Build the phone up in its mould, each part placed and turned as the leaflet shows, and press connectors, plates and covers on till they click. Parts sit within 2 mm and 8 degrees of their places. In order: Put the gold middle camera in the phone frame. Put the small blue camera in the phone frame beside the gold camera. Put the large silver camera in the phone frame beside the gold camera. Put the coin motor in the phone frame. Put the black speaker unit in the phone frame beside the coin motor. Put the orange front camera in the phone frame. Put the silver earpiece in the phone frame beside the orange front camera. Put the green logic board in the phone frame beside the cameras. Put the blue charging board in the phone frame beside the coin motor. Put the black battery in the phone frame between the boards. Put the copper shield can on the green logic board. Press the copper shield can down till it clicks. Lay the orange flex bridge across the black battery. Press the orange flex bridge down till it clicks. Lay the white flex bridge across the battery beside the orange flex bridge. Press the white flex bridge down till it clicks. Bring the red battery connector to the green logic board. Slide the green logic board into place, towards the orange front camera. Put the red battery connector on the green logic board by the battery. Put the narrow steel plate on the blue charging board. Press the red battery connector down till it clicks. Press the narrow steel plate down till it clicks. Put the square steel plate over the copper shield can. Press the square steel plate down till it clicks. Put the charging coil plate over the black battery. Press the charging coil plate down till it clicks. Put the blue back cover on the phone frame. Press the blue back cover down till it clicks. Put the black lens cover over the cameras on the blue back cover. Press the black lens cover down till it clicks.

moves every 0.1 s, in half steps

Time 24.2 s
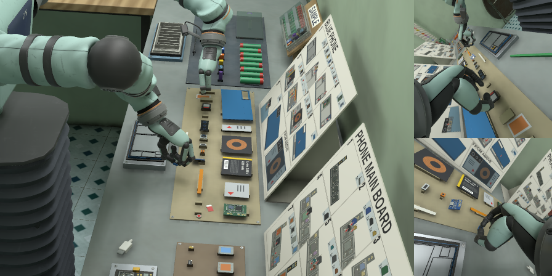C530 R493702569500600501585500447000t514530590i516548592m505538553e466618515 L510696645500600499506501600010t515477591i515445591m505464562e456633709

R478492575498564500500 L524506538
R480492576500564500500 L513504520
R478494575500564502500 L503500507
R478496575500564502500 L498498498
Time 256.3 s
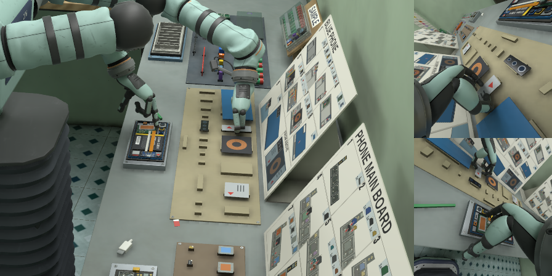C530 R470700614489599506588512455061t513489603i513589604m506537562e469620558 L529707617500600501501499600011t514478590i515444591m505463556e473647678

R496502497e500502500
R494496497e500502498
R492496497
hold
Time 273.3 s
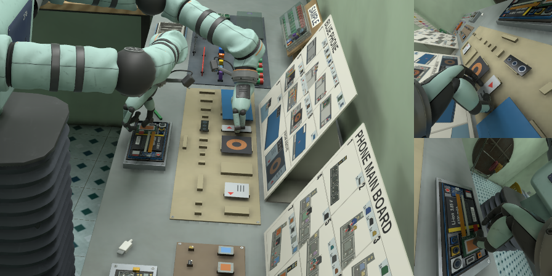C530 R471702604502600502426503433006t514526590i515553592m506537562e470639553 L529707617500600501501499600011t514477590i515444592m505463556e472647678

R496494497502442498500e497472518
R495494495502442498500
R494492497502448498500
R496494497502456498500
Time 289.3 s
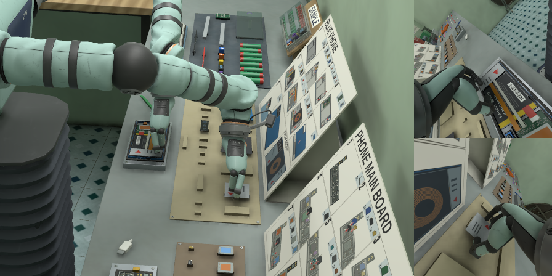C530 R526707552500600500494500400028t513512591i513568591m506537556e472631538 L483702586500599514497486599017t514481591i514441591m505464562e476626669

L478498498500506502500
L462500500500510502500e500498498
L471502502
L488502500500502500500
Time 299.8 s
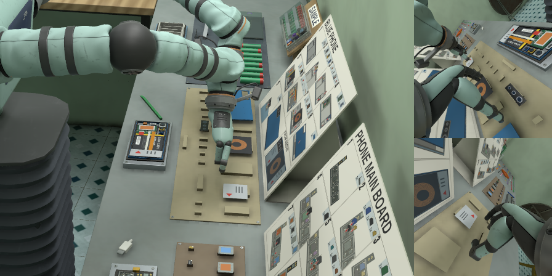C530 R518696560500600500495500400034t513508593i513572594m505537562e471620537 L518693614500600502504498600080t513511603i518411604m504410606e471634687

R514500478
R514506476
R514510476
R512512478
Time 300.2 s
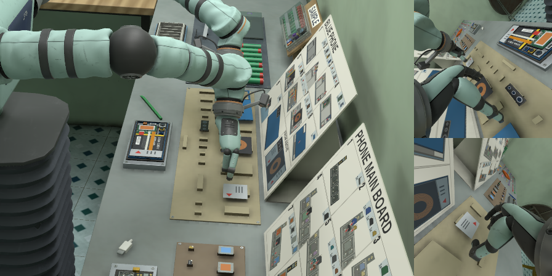C530 R522697555499600500495500400034t513507593i513572594m505537562e471622535 L518693614500600502504498600080t513511603i518411604m504410606e471634687

R511514480
R509518483
R506518489
R503512492
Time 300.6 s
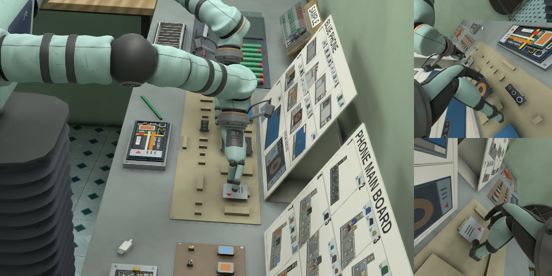C530 R525702551499600500495500400034t513507593i513572594m505537562e471626535 L518693614500600502504498600080t513511603i518411604m504410606e471634687

R499506496
hold
hold
hold
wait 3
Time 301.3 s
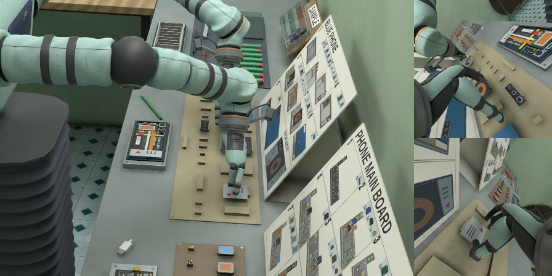C530 R525703551500600500495500400034t513507593i513572594m505537562e472627535 L518693614500600502504498600080t513511603i518411604m504410606e471634687

R498508498500498500500
R498518500
R498516500
R496512497500500498500
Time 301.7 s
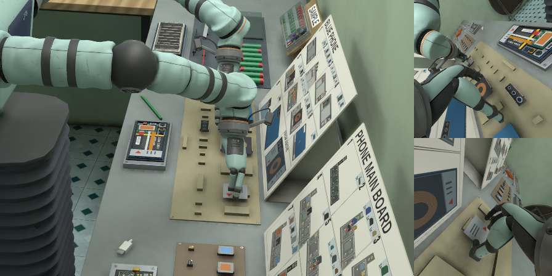C530 R525706551499600500495500400034t513507593i513572594m505537562e472629536 L518693614500600502504498600080t513511603i518411604m504410606e471634687

R496508499
R496504499
hold
hold
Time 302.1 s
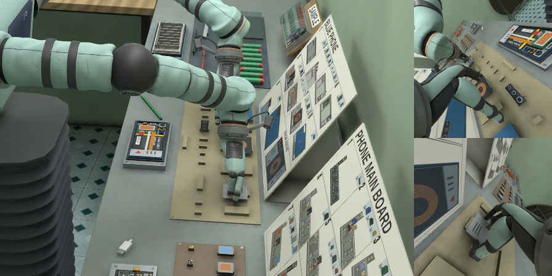C530 R525708551500600500496500400034t513507593i513572594m505537562e472630536 L518693614500600502504498600080t513511603i518411604m504410606e471634687

hold
Rt501506498i500495498
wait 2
Rt499500500i500500501
Rt499501501i500498501m500500498
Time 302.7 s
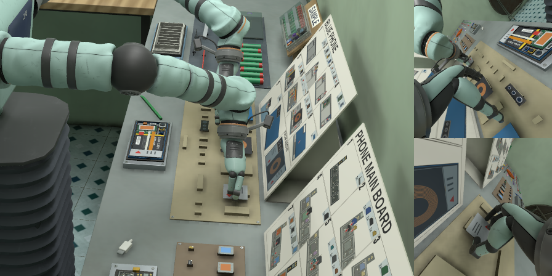C530 R525707551500600500496500400028t513512591i513568592m505537562e472630536 L518693614500600502504498600080t513511603i518411604m504410606e471634687

Rt500501501m500500497
Rt500504499i500496498
R498500500m500500497
Rt500505498i501495498
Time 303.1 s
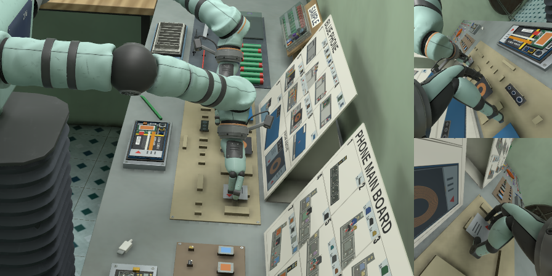C530 R525707551500600500495500400028t513512591i513568591m505537559e472630536 L518693614500600502504498600080t513511603i518411604m504410606e471634686

Ri501494499m500500497
Rt501505499
Rt500505499m500500497 L503498505t500499501i500501501m500501500
R498494498 L515498510498500500500
R498488498 L527502519
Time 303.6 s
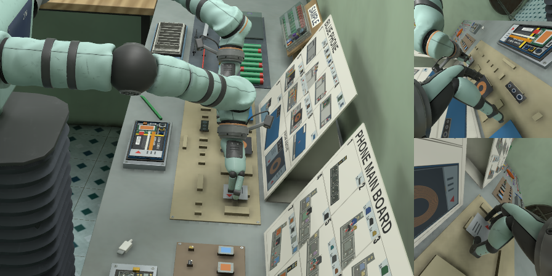C530 R525707551500600500496500400027t513513591i513568592m505537555e472630536 L520693615500600501504499600080t513510603i518412605m504411605e471635686

R496478499m500501498 L540510529498500500500
R491478505 L542512531498502500500
R483484516 L529508523498500498500
R469488531 L514504512498500498500
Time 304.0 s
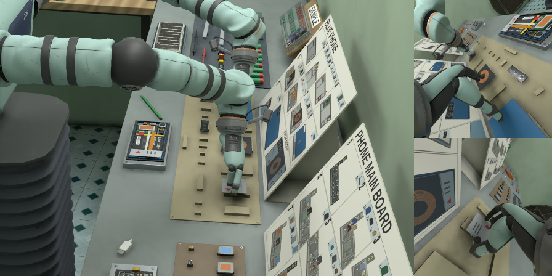C530 R524704553500600500496500400028t513513591i513568592m505538553e472627535 L528696621500600499504501600080t513510603i518413605m504411605e472639684

R454490549 L503500505
R444490560
R441490567
R438492569e501502531
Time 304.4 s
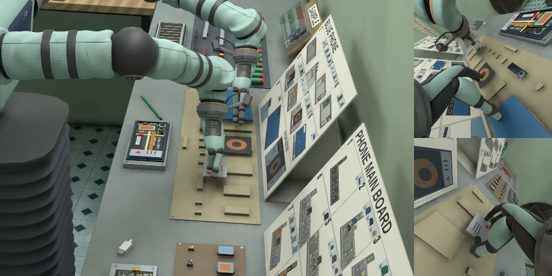C530 R514702563501600500496500400028t513513591i513568592m505538553e471623539 L529696621500600499505501600080t513510603i518413605m504411605e472640683

R436492571
R436494571
R436494569
R436494569
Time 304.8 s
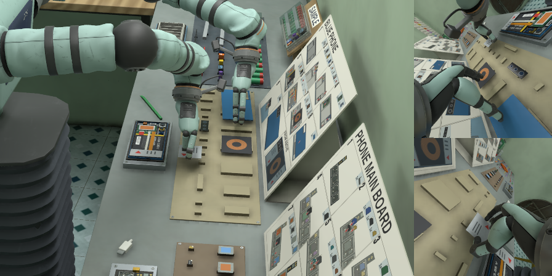C530 R499701581501600500496500400028t513513591i513568592m505538553e471623547 L529696621500600499505501600080t513509603i518413605m504411605e472640683

R438494569
R438494569
R436496569
R441496565500498502500
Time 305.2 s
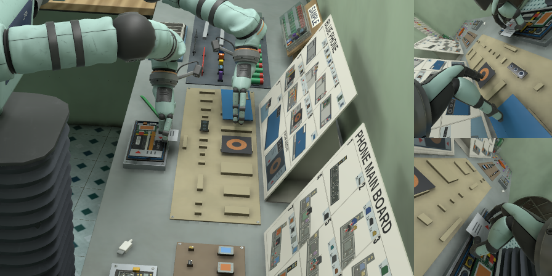C530 R485701597501600500496500400028t513513591i513568592m505538553e469624558 L529696621500600499505501600080t513509603i518413605m504411605e472640683

R446496560
R456498548502500500500e490520537
R469500531e492516523
R481500515e495510515
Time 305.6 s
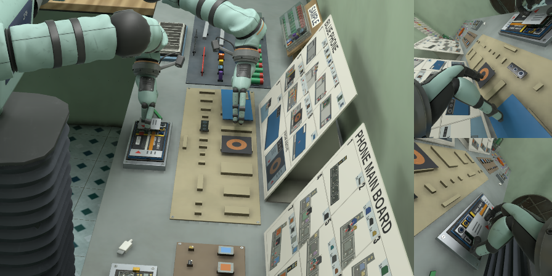C530 R476701608500600500496500400028t513513591i513568592m505538553e467627567 L529696622500600499505501600080t513509603i518413605m504411605e472640683

Re497502504
hold
hold
hold
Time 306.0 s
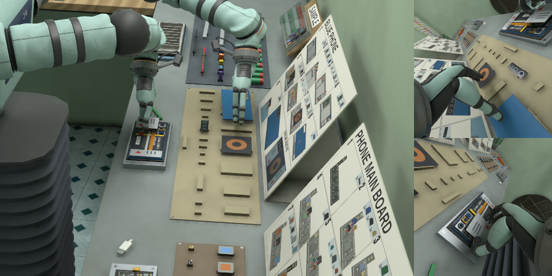C530 R475701609500600500496500400028t513513591i513568592m505538553e466627568 L529696621500600499505501600080t513509603i518413605m504411605e472640683

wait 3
R499496496
hold
R498498498
hold
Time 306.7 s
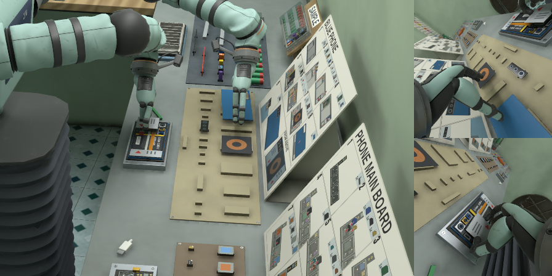C530 R475701609500600500496500400028t513513591i513568592m505538553e466627568 L529696621500600499505501600080t513509604i518413605m504411605e472640683

hold
hold
hold
hold
R498504502498502500500
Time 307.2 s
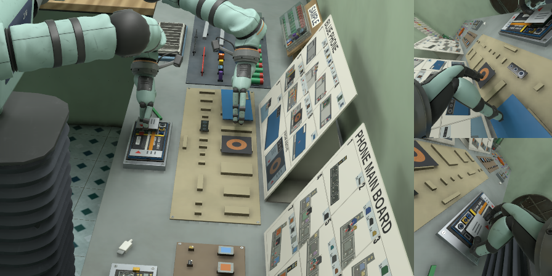C530 R475701609500600500496500400028t513513591i513568592m505538553e466627568 L529696621500600499505501600080t513509603i518413605m504411605e472640683

R495510503
R496510501
R498506500500500498500
R498502498
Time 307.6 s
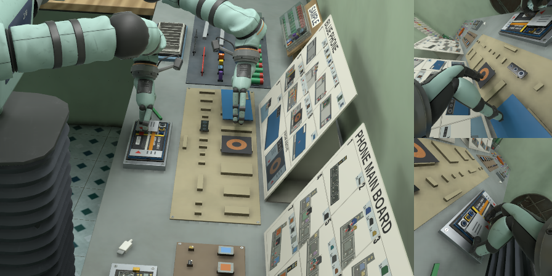C530 R475703610500600499495499400028t513513591i513568592m505538553e466629569 L529696622500600499505501600080t513509603i518413605m504411605e472640683

R496500497
hold
R498498498
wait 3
Rt500502500i500496499m500500502
Rt500498501i500500501m500499506
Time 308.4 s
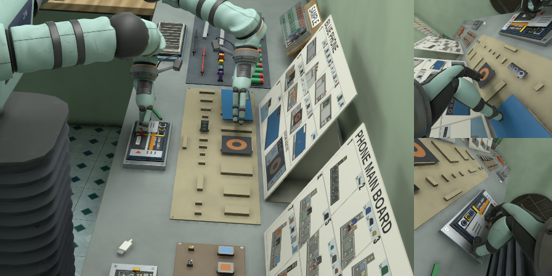C530 R475704610501600499495499400028t513513591i513568592m505538554e466629569 L529696621500600499505501600080t513509603i518413605m504411605e472640683

Rt500496501i500502501
Rt500495501i500503501m500500505
Rm500500504
Rt500496501
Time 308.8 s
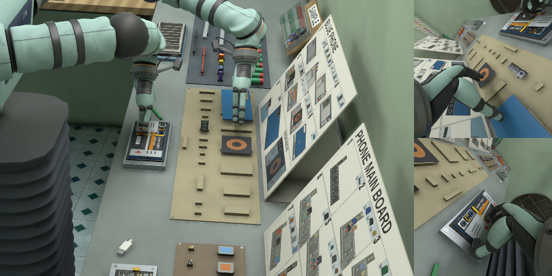C530 R475704609501600499495499400031t512510591i513570593m505537560e466629569 L529696621500600499505501600080t513509603i518413605m504411605e472640683

Rm500500502
Rt501496501
hold
hold
R498480500t500499500
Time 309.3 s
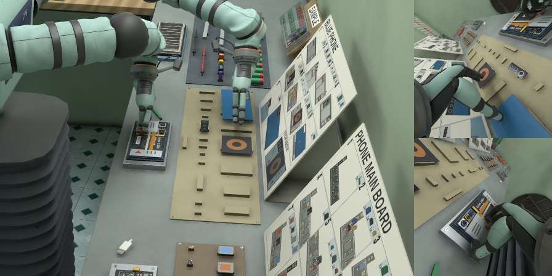C530 R475704610501600499495499400034t513507592i513571593m505537562e466629569 L529696621500600499505501600080t513509603i518413605m504411605e472640683

R498466498t500504498i500497498
R497482495506500501500t500503500i500499500
R497504493512500500500t500505499i500496499m500500499
R501508494t500504499m501500500
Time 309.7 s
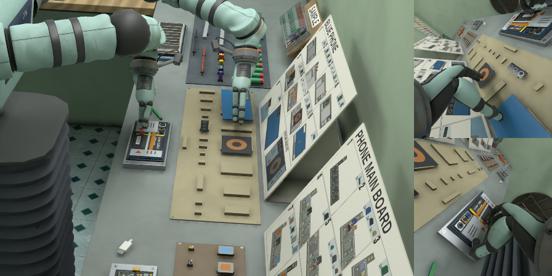C530 R475701609501600504495504400030t513509592i513568592m505537562e467627566 L529696622500600499505501600080t513509603i518413605m504411605e472640683

Rt500501500i500498499m501500500
Rt500499499i500499500m500500501
Rt500501499
R496496497502500500500
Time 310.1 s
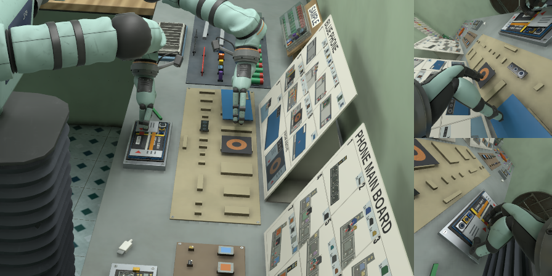C530 R475702609501600504495504400028t513511591i513566591m506537562e467627566 L529696622500600499505501600080t513509603i518413605m504411605e472640683

Rt500502500
R498498498
hold
hold
hold
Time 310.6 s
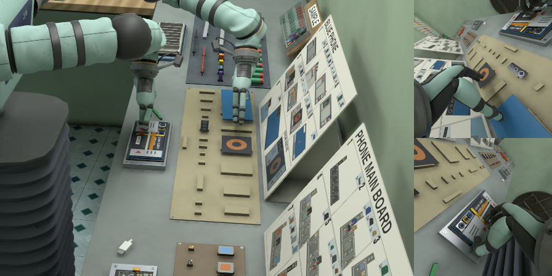C530 R475702609500600505495505400026t513513591i513566591m505537563e467627565 L529696621500600499505501600080t513509603i518413605m504411605e472640683

R496498512504500501500
R496498526508500499500
R495500532512500500500
R495500530512500500500
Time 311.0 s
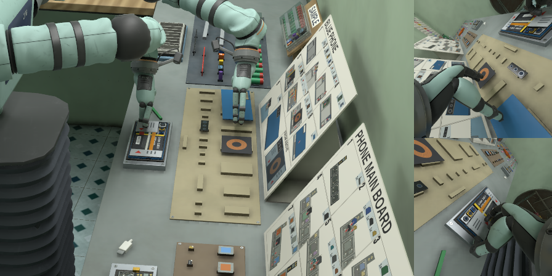C530 R475702613500600509495509401026t513513591i513566591m505537563e467629567 L529696621500600499505501600080t513509603i518413605m504411605e472640683

R497500516
R497502504
R498502500
R498502498
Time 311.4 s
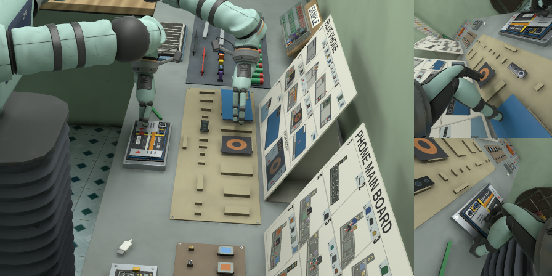C530 R475703617500599513495513401026t513513591i513566591m505537563e466630568 L529696621500600499505501600080t513509603i518413605m504411605e472640683

hold
R498500498
R498504498
R498508498
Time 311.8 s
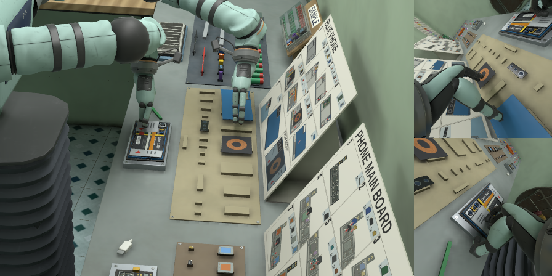C530 R475703617500599513495513401025t513513591i513565590m505537563e466630568 L529696621500600499505501600080t513509603i518413605m504411605e472640683

R498510498
R500514500i500502502
R500516500
R500516500i499502503
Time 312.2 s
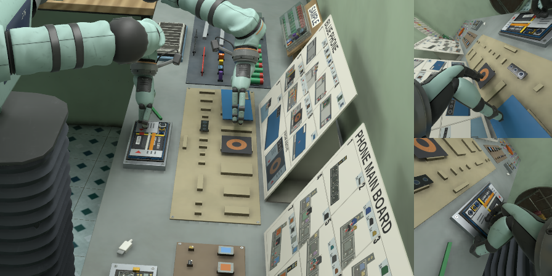C530 R475704616501599512495512401025t513513591i514564588m505537563e466631569 L529696621501600499505501600080t513509603i518413605m504411605e472640683

R500516500
hold
Ri499502505
hold
Ri499503506
R500510500
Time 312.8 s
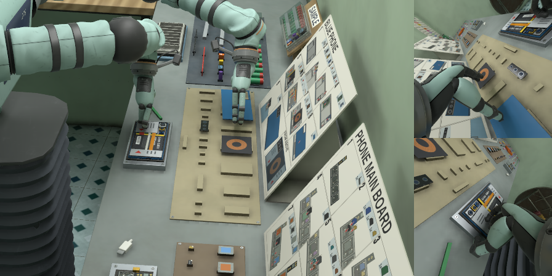C530 R475704616501599511495511401025t513513591i514564588m505537563e466631569 L529696621501600499505501600080t513509603i518413605m504411605e472640683

R500504500i499504507
R500500500i499505507
R500498500i499506506
R500500500i499506505
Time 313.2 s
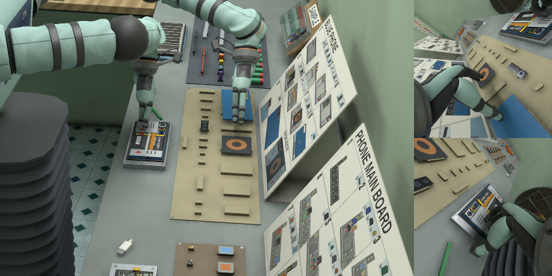C530 R475703617501599512495512401025t513513591i513565593m505537563e466630568 L529696621500600499505501600080t513509603i518413605m504411605e472640683

R498502498i499506503
R499502496i499506502e504512488
R499502494i499507502
R499498494i499507501
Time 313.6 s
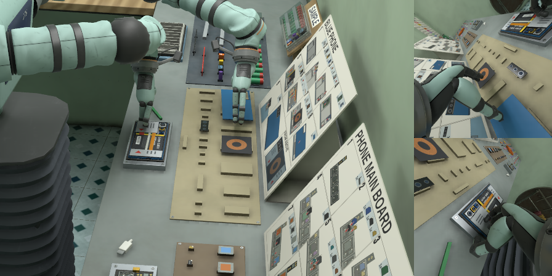C530 R475703617500599513495513401025t513513591i513565594m505537563e467630567 L529696622500600499505501600080t513509603i518413605m504411605e472640683

R499494496 L498496498
R496490497i500506500
R496486497i500503499
R496488497i501497498
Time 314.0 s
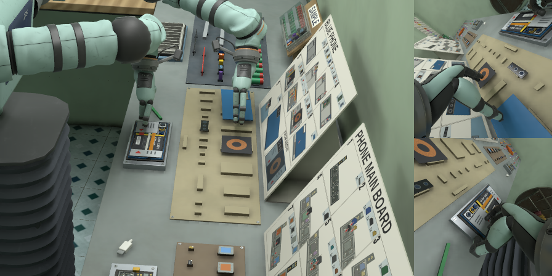C530 R475701616500599513495513401029t513513591i512572594m505537563e467629567 L529696621500600499505501600080t513509603i518413605m504411605e472640683

Ri501495497
Ri501495498
Ri500497499
hold
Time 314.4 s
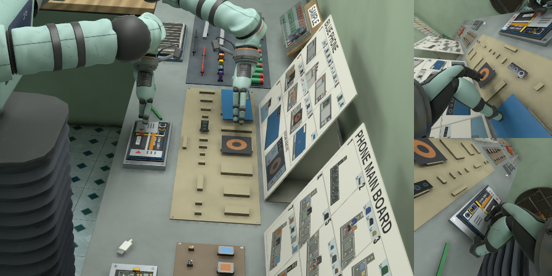C530 R475701616500599513495513401026t513513591i513566592m505537563e467629567 L529696621500600499505501600080t513509603i518413605m504411605e472640683

hold
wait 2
R503494484500492500500 L496492485
R507488469498480500500 L495486467
R510486449498466500500 L494490446
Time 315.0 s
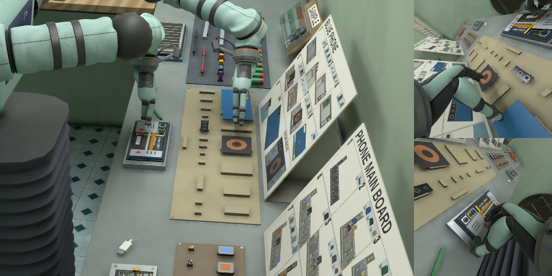C530 R476699612499599512506512401026t513513591i513566592m505537563e468627564 L529695617500600499505501600080t513509603i518413605m504411605e473639681

R515486433496454499500 L495498430
R519486422494448497500 L494510426e513506443
R519486418494446497500 L493520432e511510445
R521486418494444499500 L494522448
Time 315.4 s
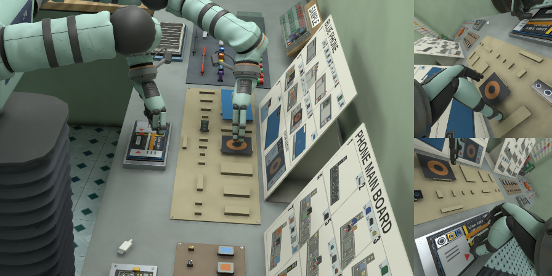C530 R481697595497600508545509411026t513513591i513566592m505537563e470618550 L528698602500600499505501600080t513509603i518413605m504411605e475640670

R521488420494444499500 L495520467
R519490420494444497500 L496508485
R519492418495444495500e487472407
R519492418497444495500e479476401
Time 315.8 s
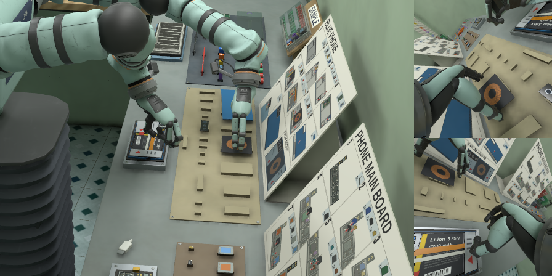C530 R486695576496600503579505439026t513513591i513566592m505537563e468610531 L528700599500600499505501600080t513509603i518413605m504411605e476642667

R519494420497444495500e472482398
R516496426497448495500e464488407
R515498433497456495500e465492417
R510498453499468496500
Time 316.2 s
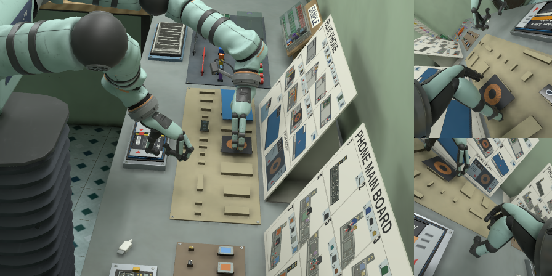C530 R490695561499600501596501472026t513513591i513566592m505537563e461606510 L528700599500600499505501600080t513509603i518413605m504411605e476642667

R505498470500480498500
R502500486
R500498498500498500500
hold
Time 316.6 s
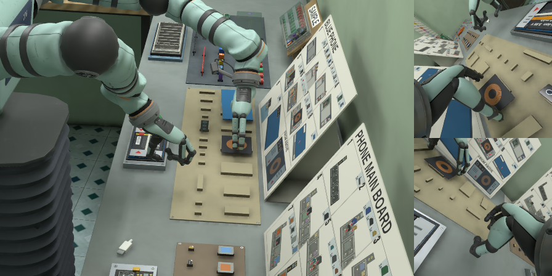C530 R491695558499600501598501479026t513513591i513566592m505537563e458606504 L528700599500600499505501600080t513509603i518413605m504411605e476642667

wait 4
R498498502
hold
L496496501
hold
